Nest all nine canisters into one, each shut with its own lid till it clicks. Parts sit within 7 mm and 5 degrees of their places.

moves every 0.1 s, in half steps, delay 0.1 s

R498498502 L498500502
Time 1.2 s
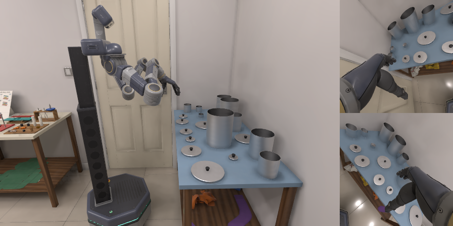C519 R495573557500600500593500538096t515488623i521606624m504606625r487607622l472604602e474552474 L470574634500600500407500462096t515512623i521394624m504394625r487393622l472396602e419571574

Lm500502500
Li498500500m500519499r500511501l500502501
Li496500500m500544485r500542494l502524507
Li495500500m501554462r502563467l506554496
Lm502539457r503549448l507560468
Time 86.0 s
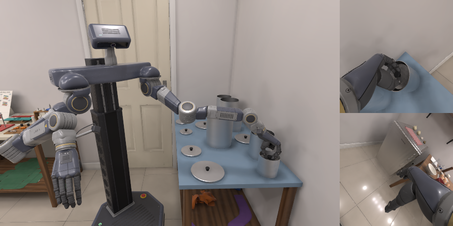C519 R418608372500600500540500408096t515488623i521606624m504606625r487607622l472604602e338590413 L620630447501600500402501519016t514469623i523438625m506437625r490457556l478458551e518576470

L496496502t501511502i500490501m501492501r500502506l500501503
L496496502t501510501i500496500m500497500r500501504l501502505
Lt501507501i500500501l501502504
Lt500502500i500502500r500500502l500500503
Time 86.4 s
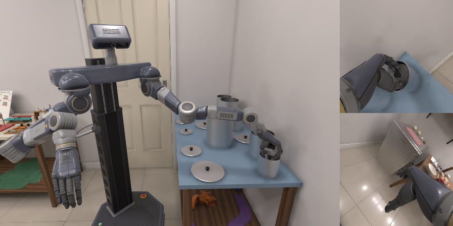C519 R418608372500600500540500408096t515488623i521606624m504606625r487607622l472604602e338590413 L620629447501600500402501520036t515480625i523428625m506429625r490460561l479460556e518576469

Lt500496500m500501500r500500502l500500502
L499498502r500500502l500500502
Lt500496500r500500502
Lr500500502
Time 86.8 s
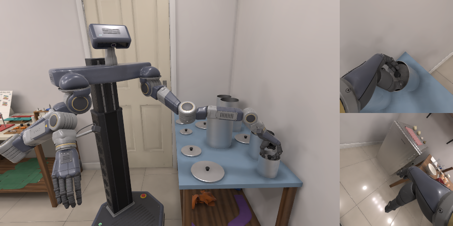C519 R418608372500600500540500408096t515488623i521606624m504606625r487607622l472604602e338590413 L620629447501600500402501520033t515478625i523430625m506430625r490460564l478461559e518576469

L498496503r500500502
hold
hold
hold
L499490502t500504499i500496500m500496500
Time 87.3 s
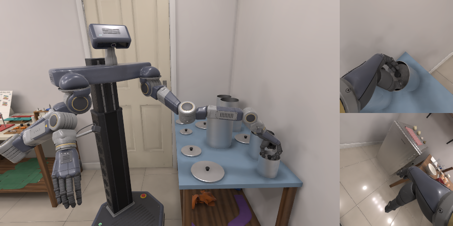C519 R418608372500600500540500408096t515488623i521606624m504606625r487607622l472604602e338590413 L620629447501600500402501520032t515477625i523430625m506430625r490460566l478461559e518576469

L499478502
L499462502t500503500
L496450502
L485440505
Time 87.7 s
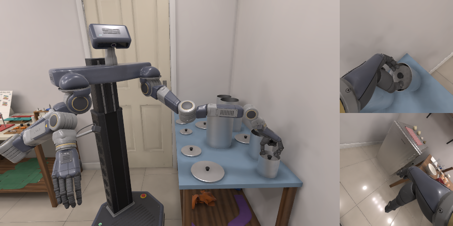C519 R418608372500600500540500408096t515488623i521606624m504606625r487607622l472604602e338590413 L620623447501600500402501519039t515481624i523426625m506426625r490460566l478461559e518574468

L468438508499498502500e473478468
L435458515499496502500
L406484523502494501500
L395502529502494501500
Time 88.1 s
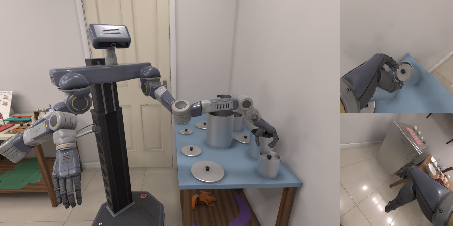C519 R418608372500600500540500408096t515488623i521606624m504606625r487607622l472604602e338590413 L610613449500600499402500517039t515481624i523426625m506426625r490460566l478461559e510571461

L396510532502494501500
L398512536502492501500e409536479
L397512540499492502500e411532487
L400514544499492502500e414534496
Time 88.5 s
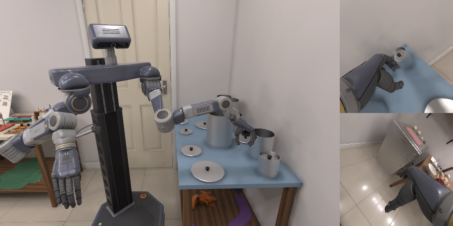C519 R418608372500600500540500408096t515488623i521606624m504606625r487607622l472604602e338590413 L587614456501600500401501512039t515481624i523426625m506426625r490460566l478461559e489580454

L403514549502492501500e418534504
L406514556502492501500e422532509
L409514560501492503500e426530514
L412514565501492503500e432528520
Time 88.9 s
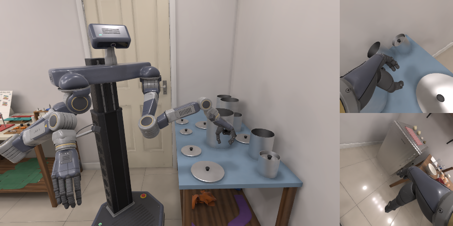C519 R418608372500600500540500408096t515488623i521606624m504606625r487607622l472604602e338590413 L566617467501600500400501506039t515481624i523426625m506426625r490460566l478461559e470588454

L418514571502492501500e436528525
L422514576502492501500e442526527
L428514582501490503500
L434514586499490502500
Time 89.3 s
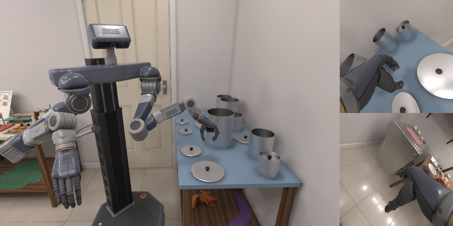C519 R418608372500600500540500408096t515488623i521606624m504606625r487607622l472604602e338590413 L548620482501600500400501500039t515481624i523426625m506426625r490460566l478461559e455594459

L439514589500492500500
L446512594502492501500
L451512597501490503500
L457514599499490502500
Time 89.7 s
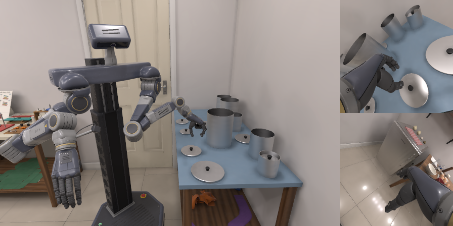C519 R418608372500600500540500408096t515488623i521606624m504606625r487607622l472604602e338590412 L535623502501600500400501493039t515481624i523426625m506426625r490460566l478461559e447600466

L464514603500492500500
L470512605502492501500
L476512606502492501500
L482512608500492500500
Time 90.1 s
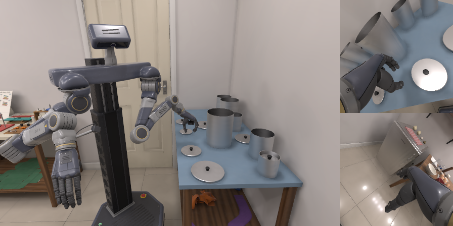C519 R418608372500600500540500408096t515488623i521606624m504606625r487607622l472604602e338590412 L527626524500600500401500486039t515481624i523426625m506426625r490460566l478461559e454607471

L487512608499492502500
L491512609500492500500e562554595
L496512609500492500500e538548606
L500512610500494500500e502542625
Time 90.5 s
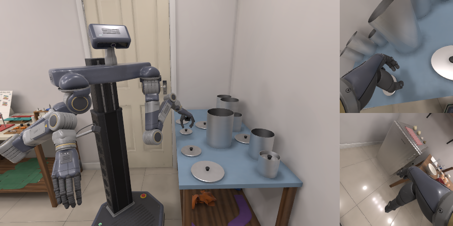C519 R418608372500600500540500408096t515488623i521606624m504606625r487607622l472604602e338591413 L525628547500600500402500481039t515481624i523426625m506426625r490460566l478461559e470619487

L502514606500494500500e476530628
L503524598500494500500
L504538582501494498500
L504548548501496498500
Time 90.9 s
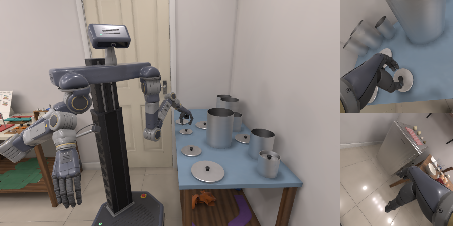C519 R418608372500600500540500408096t515488623i521606624m504606625r487607622l472604602e338590413 L525633569499600500403499477039t515481624i523426625m506426625r490460566l478461559e466626514

L502554518
L502548504
L502538501
L499526502
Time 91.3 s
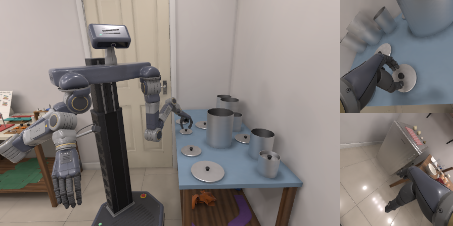C519 R418608372500600500540500408096t515488623i521606624m504606625r487607622l472604602e338590413 L526643573500600500403500475039t515481624i523426625m506426625r490460566l478461559e468626510

L499516502
L499508502
L499504502
hold
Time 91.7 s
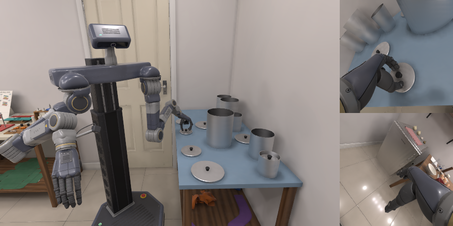C519 R418608372500600500540500408096t515488623i521606624m504606625r487607622l472604602e338590413 L526647573500600500403500475039t515481624i523426625m506426625r490460566l478461559e471625507

hold
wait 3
L500502500
hold
hold
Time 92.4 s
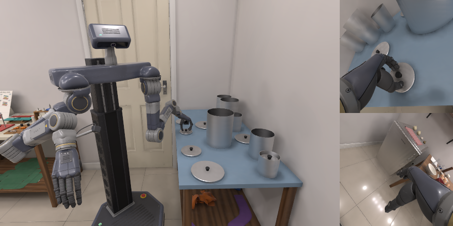C519 R418608372500600500540500408096t515488623i521606624m504606625r487607622l472604602e338590413 L526647573500600500403500475039t515481624i523426625m506426625r490460566l478461559e471625506

hold
L498502499t500491500i500508500m500508500
L498504499t500487500i500511500m500511500
Lt500488500i500512500m500511500
Lt500497500i500503500m500502500
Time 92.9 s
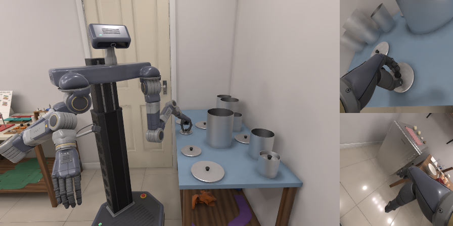C519 R418608372500600500540500408096t515488623i521606624m504606625r487607622l472604602e338590413 L526647573500600500403500475022t515472625i523435625m506435625r490460566l478461559e471625505

L499502502t500495498i500501499m500501499r500500499
L499500502t501489496i499504498m500504498r500500497l501500498
L499492502t501484494i499507498m500507497
L499482502i499507498m500507497r500500497l501500497
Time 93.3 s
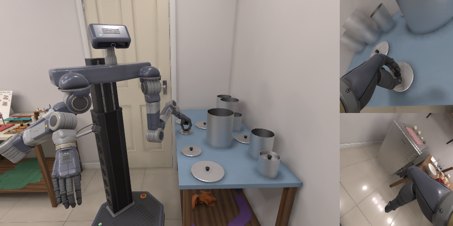C519 R418608372500600500540500408096t515488623i521606624m504606625r487607622l472604602e338590413 L525647573500600500403500475014t516466623i523437625m506437624r490460564l479461558e471625505

L499470502t501487496i499508498m500507497r500500497
L499458497r500500497l500500498
L498452475m500507498r500500497l500500498
L498454448500504500500i499508498m500507498r500500497l500499498
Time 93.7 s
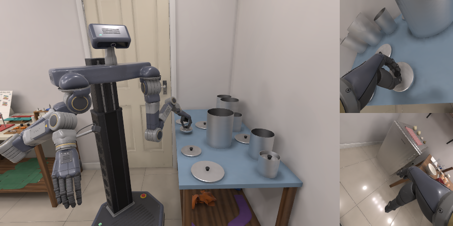C519 R418608372500600500540500408096t515488623i521606624m504606625r487607622l472604602e338590412 L525640572500600501403500475012t516465623i523438625m506438624r490460561l479460555e469626510

L499464421500506500500
L499476402500506500500t501486496r500499498l500499498e536466390
L502482394498506499500e519450376
L505486393497508501500
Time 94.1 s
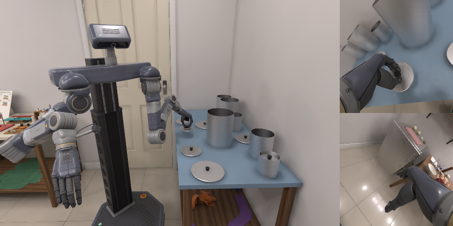C519 R418608372500600500540500408096t515488623i521606624m504606625r487607622l472604602e338590412 L525633553501600501402501479012t516466623i524439625m507438624r490459558l479459553e475622494

L508486396499508502500r499499499l500499498
L512486398499508502500
L519486398500508500500
L523484398500508500500m499507497r500499499
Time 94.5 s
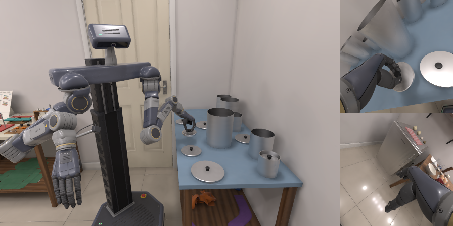C519 R418608372500600500540500408096t515488623i521606624m504606625r487607622l472604602e338590413 L528630530500600500401500485012t516465624i524439625m507438625r490458557l478458551e469607469

L529484400500508500500
L536484401500508500500
L543484404498508499500
L550484408498508499500
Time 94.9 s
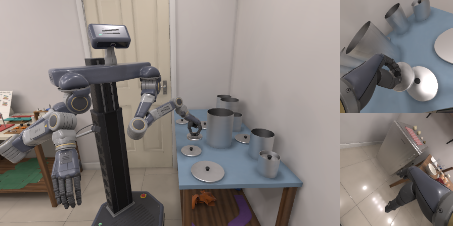C519 R418608372500600500540500408096t515488623i521606624m504606625r487607622l472604602e338590413 L535626507500600500400500491012t516465624i524439625m506438624r490458556l478458551e454592458

L555484412500510500500
L562484416500510500500
L568484420500508500500e535472480
L574484424498508499500e545470479
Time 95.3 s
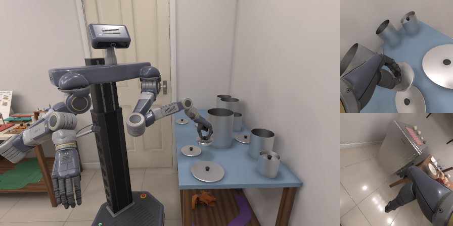C519 R418608372500600500540500408096t515488623i521606624m504606625r487607622l472604602e338590413 L547622487500600500400500498012t516465624i524439625m506438624r490458556l478458551e454585454

L578482431498508499500
L582484436500508500500
L588484442498508499500
L592484447498510499500e575476494
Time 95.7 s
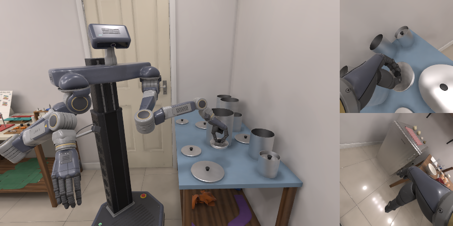C519 R418608372500600500540500408096t515488623i521606624m504606625r487607622l472604602e338590413 L565619472500600500400500504012t516465624i524439625m506438624r490458556l478458551e466579450

L593484453498508499500e579474499
L595484457498508499500e580474505
L598486463498508499500e589476513
L602486468498508499500t500487495r500499500e590476520
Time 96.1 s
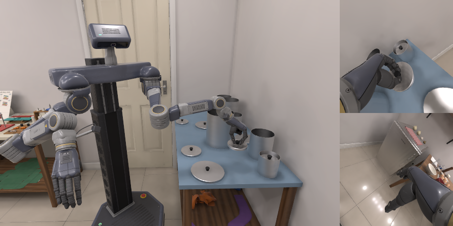C519 R418608372500600500540500408096t515488623i521606624m504606625r487607622l472604602e338590413 L586615461500600500401500511012t516465624i524439625m506438624r490458556l478458551e484574450

L601486473498506499500e593478530
L602486476498506499500e592476538
L599488481498506499500e591476547
L591492485498506499500e588476555
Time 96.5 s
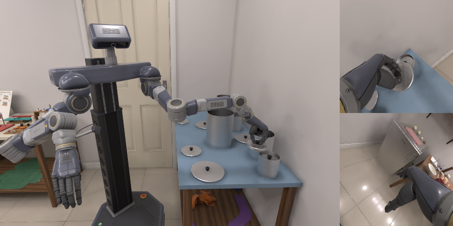C519 R418608372500600500540500408096t515488623i521606624m504606625r487607622l472604602e338590413 L609612455499600501401499516012t515465623i524439625m506438624r490457556l478458551e504568456

L574498489498506499500
L556504491
L531512496
L509518501
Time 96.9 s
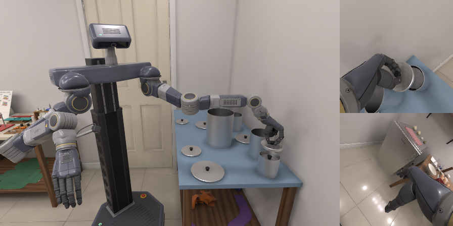C519 R418608372500600500540500408096t515488623i521606624m504606625r487607622l472604602e338590413 L624612452499600501402499519012t515465623i524439625m506438624r490457556l478458551e521564468

L499516502
L497510501
hold
hold
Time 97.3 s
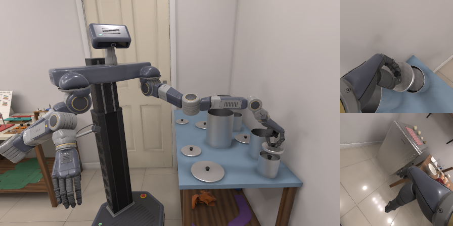C519 R418608372500600500540500408096t515488623i521606624m504606625r487607622l472604602e338590413 L625615452500600500402500519012t515465623i524439625m506438624r490457556l478458551e522565470

L499500502
hold
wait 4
L496496502
hold
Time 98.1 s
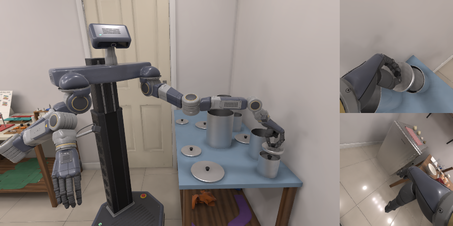C519 R418608372500600500540500408096t515488623i521606624m504606625r487607622l472604602e338590413 L625616452500600500402500519012t515465623i524439625m506438624r490457556l478458551e522565470

hold
hold
L483506494498500489500
L467514485495500478500
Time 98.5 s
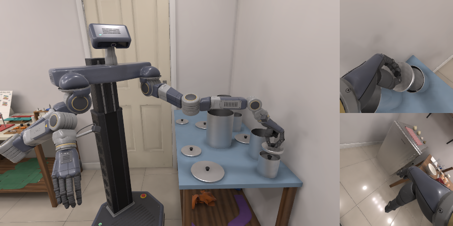C519 R418608372500600500540500408096t515488623i521606624m504606625r487607622l472604602e338590413 L624615452501600500402501519012t515465623i524439625m506438624r490457556l478458551e522565469

L457516482496502476500
L461514487497500479500e431534462
L476514494497500486500e458522480
L493514500499500494500e486512496
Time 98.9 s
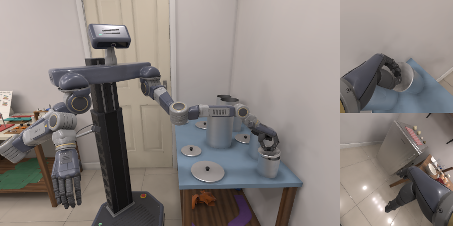C519 R418608372500600500540500408096t515488623i521606624m504606625r487607622l472604602e338590413 L617619448517598497403518519012t515465623i524439625m506438624r490457556l478458551e507573459

L501512503
L501510503
L503504502
L507500500
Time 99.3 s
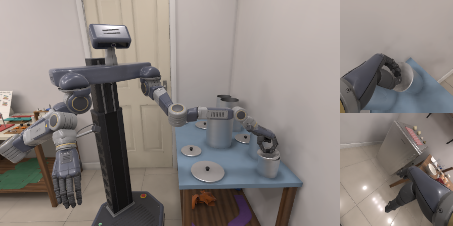C519 R418608372500600500540500408096t515488623i521606624m504606625r487607622l472604602e338591413 L617621448519598496404519519012t515465623i524439625m506438624r490457556l478458551e505575459

L510498499
L512500500499500502500
L510502499500500507500
L507504500503500514500
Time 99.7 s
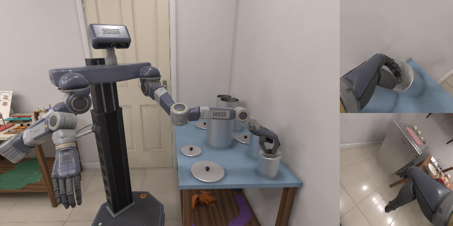C519 R418608372500600500540500408096t515488623i521606624m504606625r487607622l472604602e338591413 L619622447517598496403518519012t515466623i524439625m506438624r490457556l478458551e507575460

L506506502504500517500
L505506503504500517500
L501504503502500511500
L496502502501500506500
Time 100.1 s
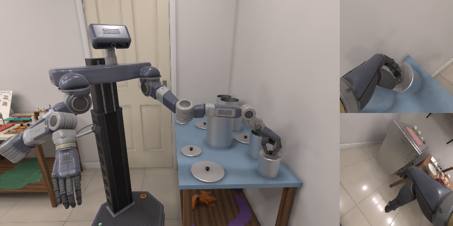C519 R418608372500600500540500408096t515488623i521606624m504606625r487607622l472604602e338591413 L620623447505600499402505519012t515466623i524439625m506438624r490457556l478458551e514571464

hold
L496500502t500487496i499508497
hold
hold
